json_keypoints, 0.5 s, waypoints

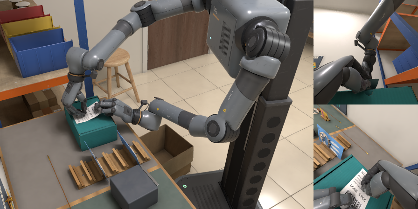R 635 -44 896, -36 -7 -93, 82 45 -35, 0, tips 16 41 122, 24 50 124, 6 49 123, -13 51 121. L 570 -59 903, 91 -36 -21, -33 -32 -89, 1, tips 17 -38 124, 24 -53 126, 6 -58 124, -13 -41 61. Base. Camera 567 981 1677, -18 -78 -60, -98 20 3
{"right": {"points": [677.7, -35.1, 1007.8, 626.8, -48.0, 899.5, 643.2, -39.0, 892.5], "thumb": [15.9, 40.6, 122.3], "index": [23.8, 50.4, 123.7], "middle": [5.6, 49.3, 123.4], "ring": [-12.9, 50.9, 120.8]}, "left": {"points": [460.8, -14.8, 928.0, 566.3, -61.9, 893.9, 573.2, -55.2, 912.3], "thumb": [16.9, -38.1, 123.5], "index": [24.0, -53.2, 125.7], "middle": [5.6, -57.6, 124.1], "ring": [-13.3, -41.1, 61.3]}, "base": [0.0, 0.0, 0.000]}

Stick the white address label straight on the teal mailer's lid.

{"right": {"points": [676.9, -37.0, 1000.3, 625.2, -50.4, 892.4, 641.6, -41.4, 885.3], "thumb": [15.5, 41.6, 121.1], "index": [23.8, 53.3, 124.7], "middle": [5.6, 51.9, 124.5], "ring": [-12.7, 51.2, 120.9]}, "left": {"points": [459.2, -15.5, 930.6, 561.5, -65.6, 888.1, 574.7, -52.8, 923.2], "thumb": [16.8, -25.0, 123.1], "index": [24.4, -61.8, 124.5], "middle": [5.6, -61.6, 125.0], "ring": [-13.3, -40.1, 65.5]}}
